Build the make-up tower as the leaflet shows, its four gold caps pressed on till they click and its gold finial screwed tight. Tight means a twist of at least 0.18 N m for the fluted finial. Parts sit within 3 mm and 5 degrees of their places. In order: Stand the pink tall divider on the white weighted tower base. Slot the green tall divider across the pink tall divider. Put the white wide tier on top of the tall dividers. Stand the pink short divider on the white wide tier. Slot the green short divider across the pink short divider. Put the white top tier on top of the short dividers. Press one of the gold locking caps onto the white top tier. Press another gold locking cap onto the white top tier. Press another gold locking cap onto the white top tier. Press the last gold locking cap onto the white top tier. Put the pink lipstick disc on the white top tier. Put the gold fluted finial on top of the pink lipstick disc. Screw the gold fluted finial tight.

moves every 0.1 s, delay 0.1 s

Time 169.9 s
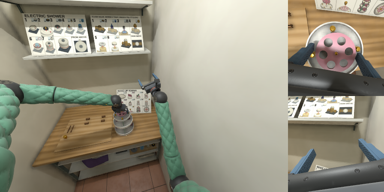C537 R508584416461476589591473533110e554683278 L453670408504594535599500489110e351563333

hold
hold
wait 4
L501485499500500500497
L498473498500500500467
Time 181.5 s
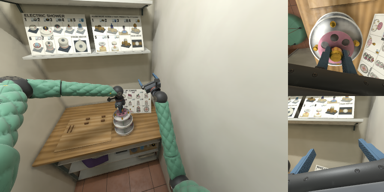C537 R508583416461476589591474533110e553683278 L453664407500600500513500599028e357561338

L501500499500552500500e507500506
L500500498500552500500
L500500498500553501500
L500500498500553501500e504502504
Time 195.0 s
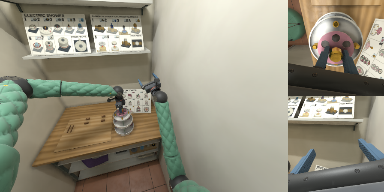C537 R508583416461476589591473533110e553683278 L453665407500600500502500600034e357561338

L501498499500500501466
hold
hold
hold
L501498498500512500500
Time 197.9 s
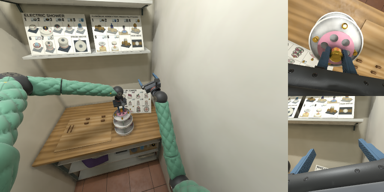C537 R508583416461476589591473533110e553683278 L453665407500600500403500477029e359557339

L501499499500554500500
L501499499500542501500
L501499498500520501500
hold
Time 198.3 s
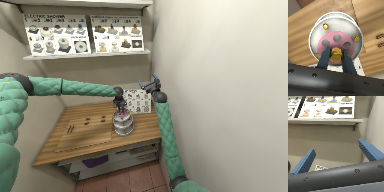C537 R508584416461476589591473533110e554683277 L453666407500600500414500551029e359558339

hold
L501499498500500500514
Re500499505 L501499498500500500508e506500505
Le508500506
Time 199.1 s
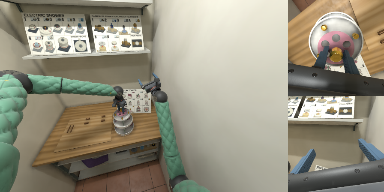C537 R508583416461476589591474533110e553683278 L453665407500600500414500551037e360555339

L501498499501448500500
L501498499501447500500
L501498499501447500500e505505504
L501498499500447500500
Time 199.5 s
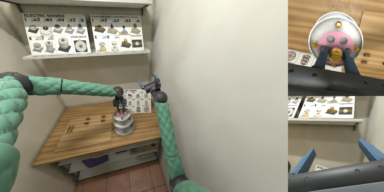C537 R508584416461476589591473533110e553683278 L453665407500600500402500482037e359557339

L502498499500446500500
L501498498501447500500e505505504
L501498498501448500500
L501498498500447500500e505504504
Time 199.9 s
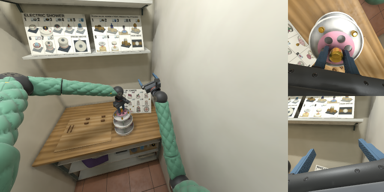C537 R508583416461476589591474533110e553683278 L453665407499600500444500417037e359557339

L500499498500447500500
L501498499501446500500
L501498499501447500500e505505504
L501498499501447500500
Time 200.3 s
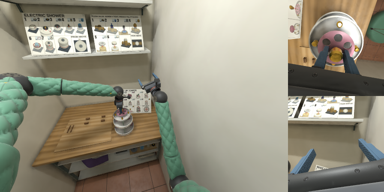C537 R508583416461476589591473533110e553683278 L453665407499600500521500402037e359558339

L501498499500446500500e505504504
L501499498500446500500
L501497499501446500500
L501498498501447500500e502506503
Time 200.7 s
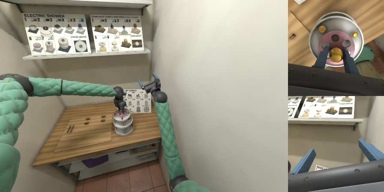C537 R508584416461476589591474533110e553683278 L453665407500600500585500447037e359559339

L501498499501447500500
L501498499500447500500e504504504
L501498499500447500500
L501498499500446500500e504503504
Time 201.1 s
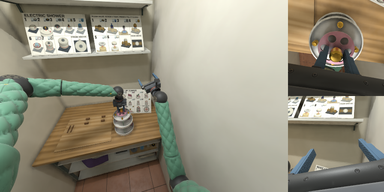C537 R508583416461476589591473533110e553683278 L453665407500600500594500534037e358560338

L501499498501446500500
L501498498501447500497
L501498498500448500500e505506504
L501498499500450500500
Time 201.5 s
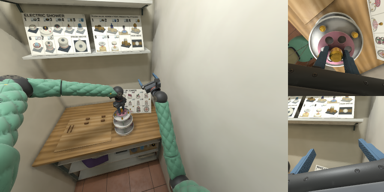C537 R508583416461476589591474533110e553683278 L453665407500600501550500587037e358560338

L501498499500468500500
L501499498500489500500
L501498499
L501498499500501500466
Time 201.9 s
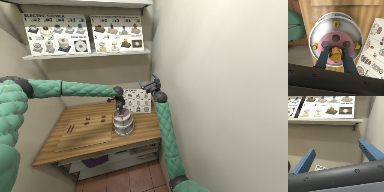C537 R508584416461476589591473533110e554683278 L453665407500600500504500600034e358561338

hold
hold
hold
L501498498500503500500
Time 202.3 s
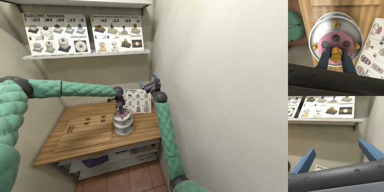C537 R508584416461476589591473533110e554683278 L453665407500600500504500600028e358561338

L501498498500522500500
L501498499500542500500e506501505
L501499499500551500500
L501499499500553500500e506499506
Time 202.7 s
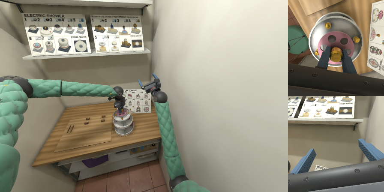C537 R508584416461476589591473533110e554683278 L453665407500600500545500590028e358561338

L501499498500554501500
L501499498500553501500
L501499499500553500500
L500499499500553500500e505502505
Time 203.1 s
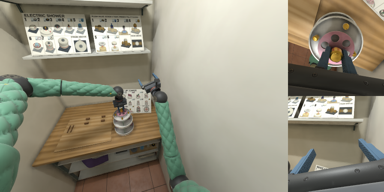C537 R508583416461476589591474533110e553683278 L453665407500600501596500530028e358559338

L501499499500553501500
L501499499500553501500
Re500499504 L501499498500554501500e506501505
L501499498500554501500
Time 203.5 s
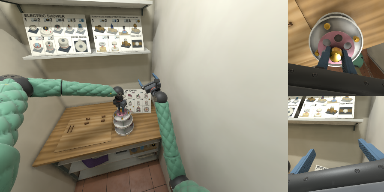C537 R508584416461476589591473533110e554683278 L453665407500600500588500452028e358560339

L501499498500554501500
L501499499500554501500e505502504
L501499499500554501500
Re501499504 L501499499500554501500e506501505
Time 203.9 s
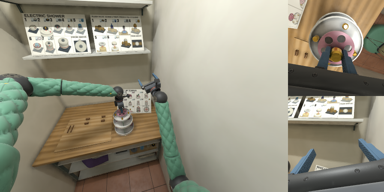C537 R508584416461476589591473533110e553683278 L453665407500600500525500403028e359559339

L501499498500553500500
L501500498500553500500e505501504
L501499499500554501500
L501500499500553501500
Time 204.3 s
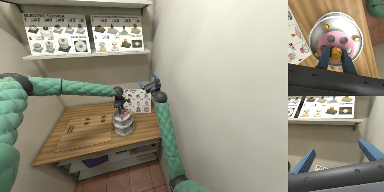C537 R508584416461476589591473533110e554683278 L453666407500600500449500414028e359558339

Re500499504 L501500498500554500500e505503504
L501500498500554500500
L501500499500554501500
L501500499500554500500e505503504
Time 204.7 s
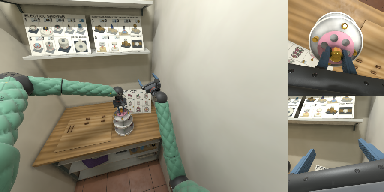C537 R508584416461476589591473533110e553683278 L453666407500600500402500478028e359557339

L501500499500552500500
L501500498500549501500
L501500498500532500500
Re500499504 Le505501504
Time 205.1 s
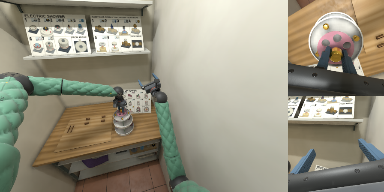C537 R508584416461476589591474533110e553683278 L453666407500600500413500549028e359557339

hold
hold
L501500499500500500514
L501500499500500500509
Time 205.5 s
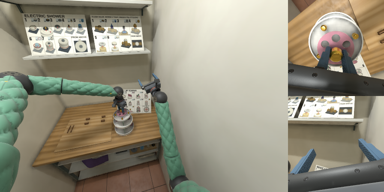C537 R508584416461476589591474533110e553683278 L453666407500600500415500553028e359556340

hold
hold
L501497499501496500500
L501497498501477500500
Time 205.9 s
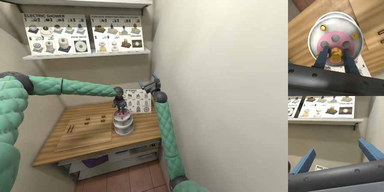C537 R508584416461476589591473533110e553683277 L453666407500600500415500552037e360557339

L501497498500457500500
L501498498500448500500e505505504
L501499499500445500500
L502499499500446500500e505504504
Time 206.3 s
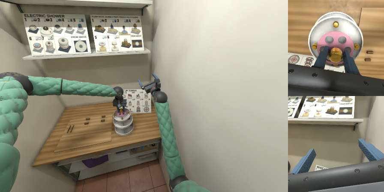C537 R508584416461476589591473533110e553683278 L453666407500600500400500493037e359557339

L501498499500445500500
L501498498500446500500
L501498498501446500500e505504504
L501498498501447500500
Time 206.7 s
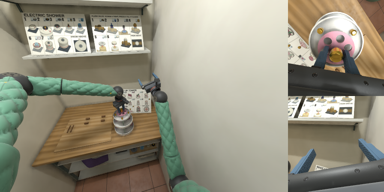C537 R508583416461476589591474533110e553683278 L453665407500600500437500422037e359557339

L501498499500446500500
L501499498500447500500e505505504
L501498499500446500500
L501497499501446500500
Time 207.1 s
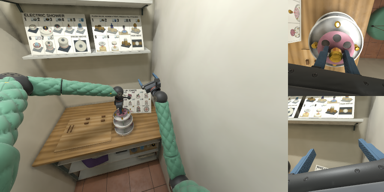C537 R508583416461476589591473533110e553683278 L453665407500600500523500403037e359557339

L500499499501445500500e505505504
L501498498500446500500
L501497499500445500500
L501499498500446500500e503506502
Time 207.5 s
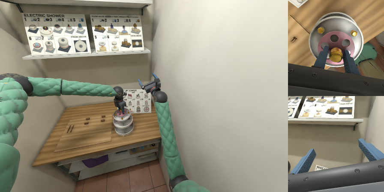C537 R508583416461476589591473533110e553683278 L453665407500600500581500442037e359558339

L501499499501446500500
L501498499501446500500e504505504
L501498499500446500500
L501498499500447500500e504503504
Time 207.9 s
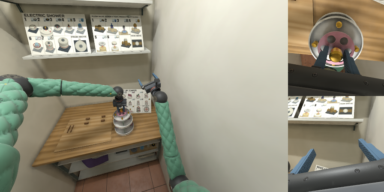C537 R508583416461476589591473533110e553683278 L453665407500600501598500519037e358559338

L501498498500445500500
L501498498500445500500
L501499498500447500497e505506504
L501498499500445500500
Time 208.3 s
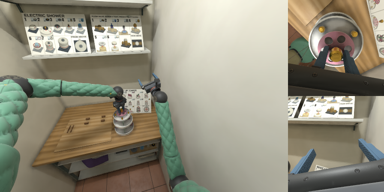C537 R508583416461476589591474533110e553683278 L453665407500600500553500585037e358560338

L501498499501450500500
L500499499500469500500
L501498499500488500500
hold
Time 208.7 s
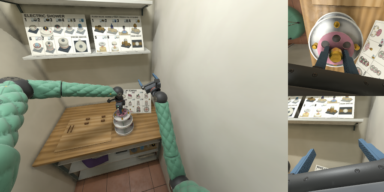C537 R508584416461476589591473533110e553683277 L453666407500600500498500600034e357562338

L501498498500500501466
hold
hold
hold
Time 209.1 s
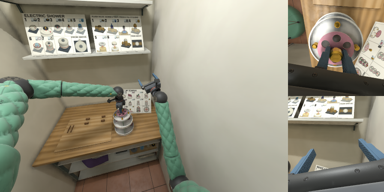C537 R508584416461476589591474533110e553683277 L453666407499600500497500600029e358562338

L501498499500504500500
L501498499500523500500e506500505
L501498499500542500500
L501498499500551500500
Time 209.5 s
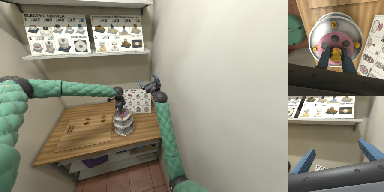C537 R508584416461476589591473533110e553683278 L453665407500600500521500598029e358561338

L501498498500553500500e506501505
L501498498500553500500
L501498498500552500500
L501499499500554500500e506502506
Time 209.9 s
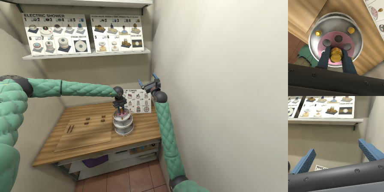C537 R508584416461476589591474533110e553683278 L453665407500600501584500554029e358560338

L501499499500553500500
L501499499500552501500
L501499498500552501500e505502505
L501499498500554501500
